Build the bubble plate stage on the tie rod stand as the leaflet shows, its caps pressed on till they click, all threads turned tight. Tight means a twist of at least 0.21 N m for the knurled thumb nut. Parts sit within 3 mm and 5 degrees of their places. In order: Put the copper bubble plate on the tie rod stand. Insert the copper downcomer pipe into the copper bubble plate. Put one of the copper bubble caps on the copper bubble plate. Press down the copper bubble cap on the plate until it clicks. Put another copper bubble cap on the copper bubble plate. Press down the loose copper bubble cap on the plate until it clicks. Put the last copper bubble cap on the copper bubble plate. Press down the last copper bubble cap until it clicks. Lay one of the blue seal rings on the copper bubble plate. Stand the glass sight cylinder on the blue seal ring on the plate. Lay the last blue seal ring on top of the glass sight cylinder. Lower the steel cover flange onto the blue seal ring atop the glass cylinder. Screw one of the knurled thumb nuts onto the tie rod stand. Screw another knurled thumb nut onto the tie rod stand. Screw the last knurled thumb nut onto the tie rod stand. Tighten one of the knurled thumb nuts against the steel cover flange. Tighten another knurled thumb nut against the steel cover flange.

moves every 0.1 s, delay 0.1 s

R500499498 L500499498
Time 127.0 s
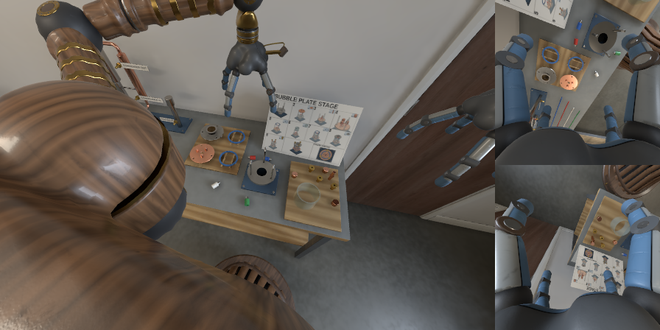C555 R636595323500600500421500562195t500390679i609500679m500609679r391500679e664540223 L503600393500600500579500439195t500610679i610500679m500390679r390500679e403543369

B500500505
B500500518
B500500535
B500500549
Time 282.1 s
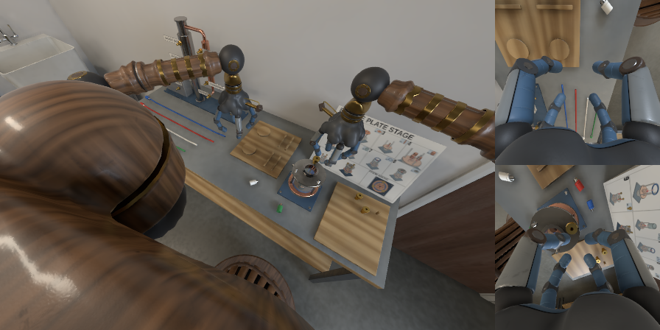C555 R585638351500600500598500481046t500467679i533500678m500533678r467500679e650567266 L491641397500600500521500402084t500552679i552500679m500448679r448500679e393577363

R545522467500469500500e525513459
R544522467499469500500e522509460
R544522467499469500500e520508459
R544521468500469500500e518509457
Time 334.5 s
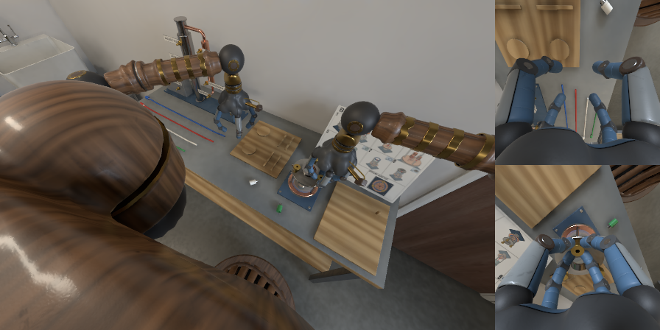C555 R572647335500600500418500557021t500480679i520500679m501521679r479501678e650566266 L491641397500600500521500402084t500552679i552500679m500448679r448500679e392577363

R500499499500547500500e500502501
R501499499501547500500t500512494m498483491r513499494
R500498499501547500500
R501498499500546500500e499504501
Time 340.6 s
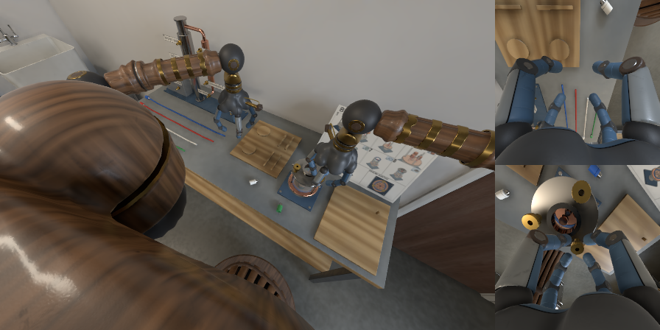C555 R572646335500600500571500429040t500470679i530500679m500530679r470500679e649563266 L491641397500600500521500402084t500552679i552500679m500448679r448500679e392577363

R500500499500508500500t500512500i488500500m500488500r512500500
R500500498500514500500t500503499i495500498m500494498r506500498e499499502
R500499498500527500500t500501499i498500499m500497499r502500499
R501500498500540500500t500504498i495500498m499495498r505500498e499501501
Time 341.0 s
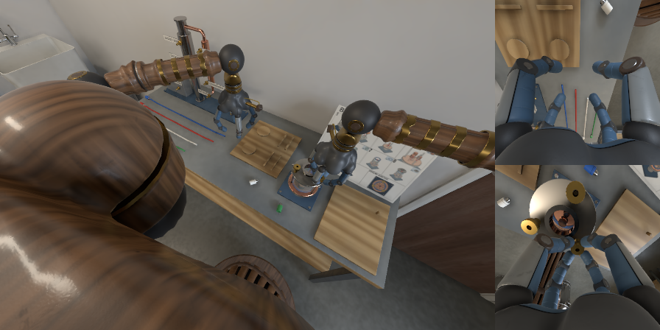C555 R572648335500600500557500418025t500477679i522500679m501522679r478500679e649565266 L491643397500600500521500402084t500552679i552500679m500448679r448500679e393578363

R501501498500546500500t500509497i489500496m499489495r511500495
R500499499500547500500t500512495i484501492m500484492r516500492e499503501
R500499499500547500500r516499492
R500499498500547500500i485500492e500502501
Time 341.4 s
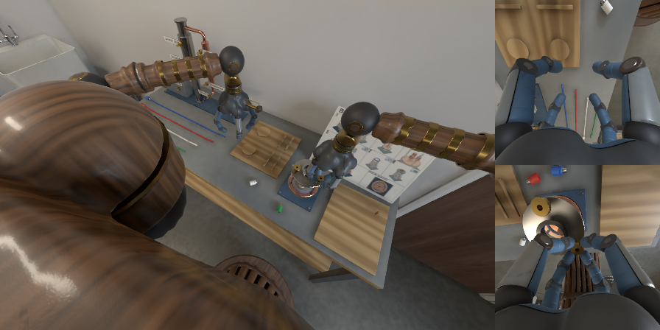C555 R572647335500600500500500400022t500479679i521500679m500521679r479501679e650564266 L491642397500600500521500402084t500552679i552500679m500448679r448500679e393578363

R501499498500547500500m500484492
R500499498500547499500e499501502
R500499498500547499500
R501499499500546500500e500502501
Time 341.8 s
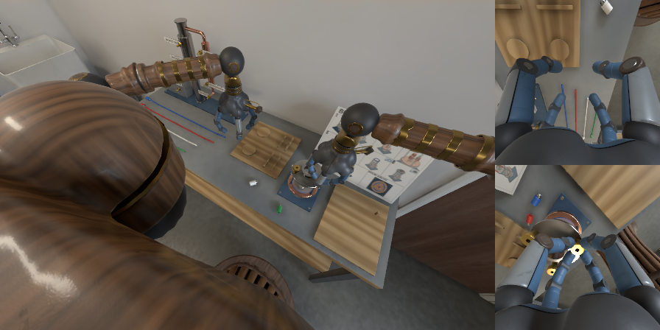C555 R572648335500600500433500426022t500479679i521500678m500520679r479500679e650566266 L491643397500600500521500402084t500552679i552500679m500448679r448500679e392578363

R501499499500546500500
R501499498500547500500e499502502
R501500498500547500500
R501500498500547500500e499501502
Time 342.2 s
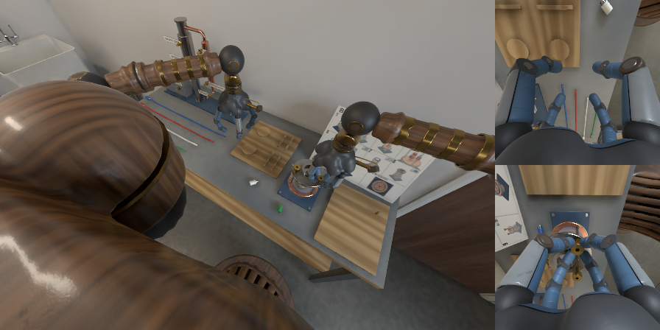C555 R572647335500600500401500488022t500479679i521500678m500521679r479501679e650566266 L491642397500600500521500402084t500552679i552500679m500448679r448500679e393577363

R501500498500547500500
R500500498500547500500
R501500498500547500500e499505501
R501500498500546500500
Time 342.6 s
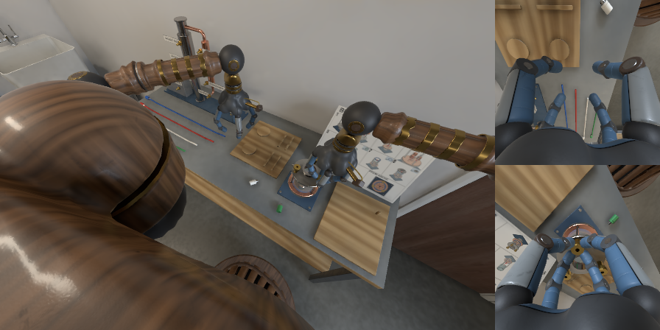C555 R573647335500600500418500557022t500479679i521500678m500521679r479501679e650567265 L491642397500600500521500402084t500552679i552500679m500448679r448500679e393577363

R500500498500546500500e499502502
R500500498500547500500
R500500498500547500500e498503502
R501500498500547500500
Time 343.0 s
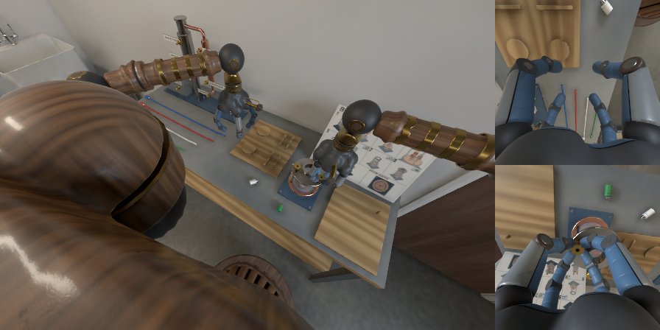C555 R572646335500600500476500597022t500479679i521500678m500521679r479501679e650566265 L491640397500600500521500402084t500552679i552500679m500448679r448500679e393577363

R501500498500547500500e499505501
R501500498500547500500
R500500498500546500500e499505501
R500500498500546500500e499501502
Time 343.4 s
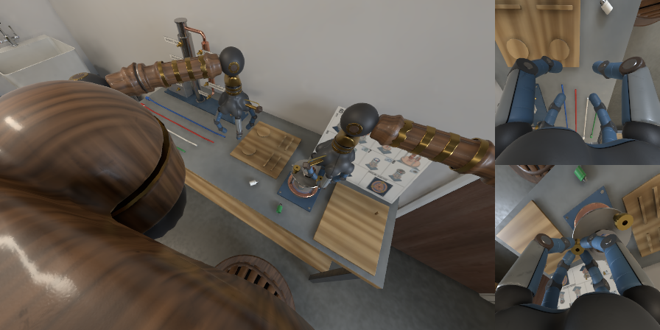C555 R573648335500600500547500588022t500479679i521500678m501521679r480501679e650571265 L491643397500600500521500402084t500552679i552500679m500448679r448500679e393578363

R500500498500547500500
R500500498500547500500
R501500498500547500500e499504501
R500500498500547500500
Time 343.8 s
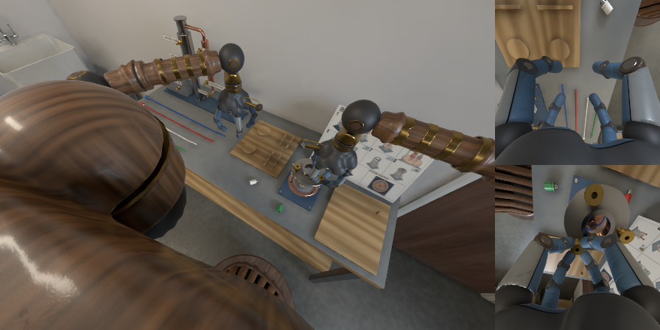C555 R572647335500600500596500527022t500479679i521500678m501520679r480501679e650570265 L491641397500600500521500402084t500552679i552500679m500448679r448500679e393577363

R500500498500547500500e499504501
R500500498501545500500
R500500498501530500500
R500500499500512500500
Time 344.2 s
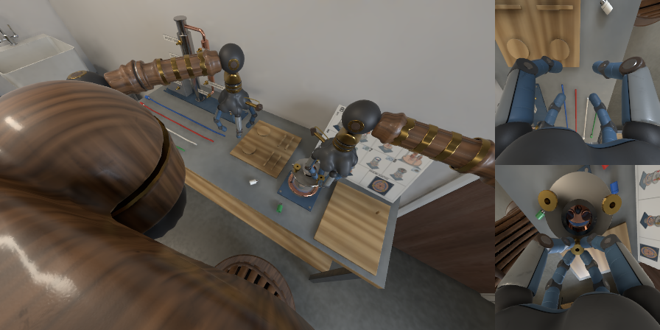C555 R572647335500600500592500460022t500479679i521500678m500520679r480500679e650572265 L491641397500600500521500402084t500552679i552500679m500448679r448500679e393577363

hold
hold
R500500498500498500500t500507497i491500496m500491496r509500496
R500500498500496500500t500501499i498500499m500498499r502500499
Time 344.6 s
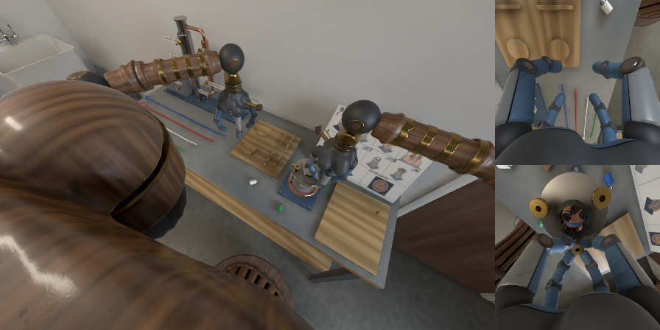C555 R572647335500600500590500455022t500479679i521500678m500520679r480500679e650573265 L491641397500600500521500402084t500552679i552500679m500448679r448500679e393577363

R500500499500492500500t500499500i501500500m500501500r499500500
R500500499500486500500t500499500i501500500m500501500r499500500
R500500498500472500500t500498500i502500500m500502500r498500500e499497501
R500499498501459500500t500497500i502500500m500502500r498500500
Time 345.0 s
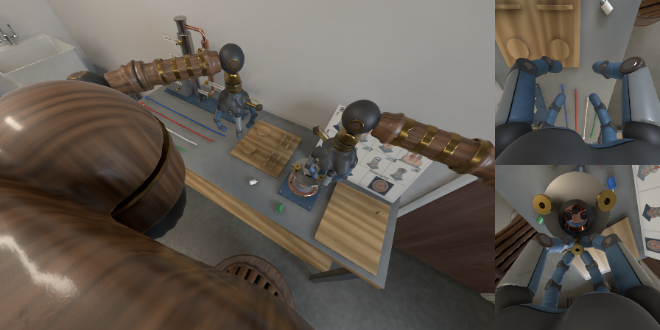C555 R572647335500600499594500466025t500477679i523500679m500522679r478500679e650573265 L491641397500600500521500402084t500552679i552500679m500448679r448500679e393577363

R500499499501453500500t500493499i507500499m500508499r493500499e500493501
R500500498500453500500i506500500m500507500
R501498499500453500500m500505500r495500500e499495502
R501498499500453500500t500499500
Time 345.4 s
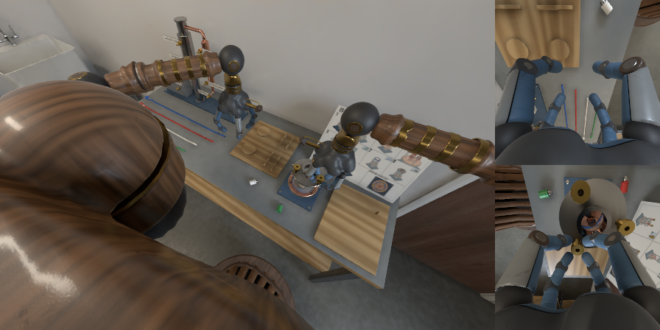C555 R572647335500600500591500541039t500470678i529500679m500529679r472500678e650570265 L491641397500600500521500402084t500552679i552500679m500448679r448500679e392577363

R500499498500453500500e499499501
R500499498500454500500
R500500498500454500500e499496502
R500500499500453500500
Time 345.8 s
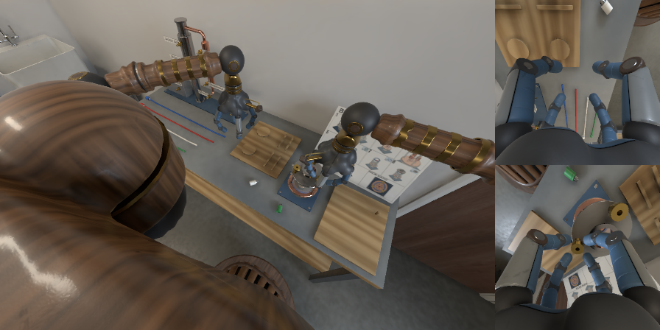C555 R573648335500600500549500587040t500470678i529500679m500529679r471500679e650570265 L491643397500600500521500402084t500552679i552500679m500448679r448500679e393578363

R500498499500453500500e498497502
R500498499500454500500
R500500498500454500500e499496502
R500501498500453500500
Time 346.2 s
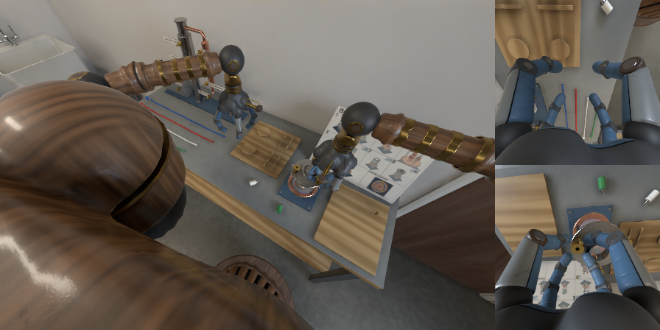C555 R572648335500600500470500596040t500470678i529500679m500529679r471500679e650568265 L491643397500600500521500402084t500552679i552500679m500448679r448500679e393578363

R500498499500453500500e499497502
R500498499500453500500
R500500498500453500500e499499501
R500500498500454500500
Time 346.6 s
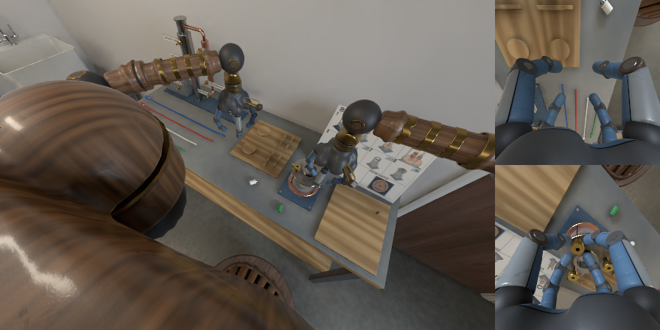C555 R572647335500600500414500551040t500470678i529500679m500529679r471500679e650565266 L491641397500600500521500402084t500552679i552500679m500448679r448500679e393577363

R501499498500454500500e499498502
R500500498500453500500
R500499499501453500500e499499502
R500499499501454500500
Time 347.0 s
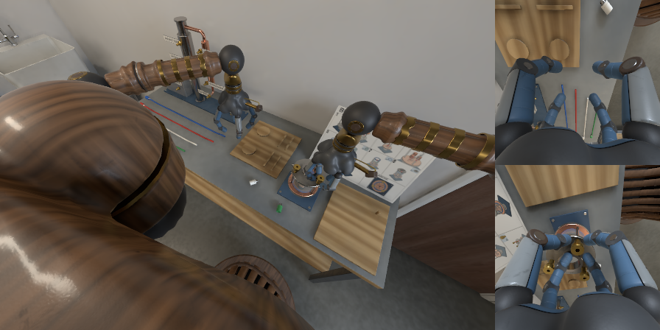C555 R572647335500600500402500482040t500470678i529500679m500529679r471500679e650565266 L491642397500600500521500402084t500552679i552500679m500448679r448500679e392577363

R501499498500454500500e498498502
R501499498500453500500
R500498499500453500500e499498502
R500499498500453500500
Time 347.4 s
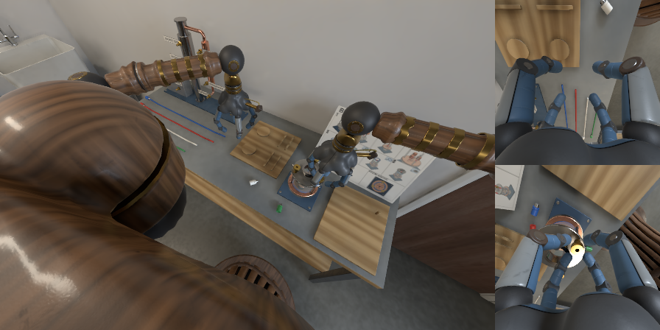C555 R573648335500600500438499421040t500470678i529500679m500529679r471500679e649565266 L491642397500600500521500402084t500552679i552500679m500448679r448500679e393577363

R500499498501453500500e499497501
R500500498501454500500
R500499499500454500500
R500499499500453500500e499500502
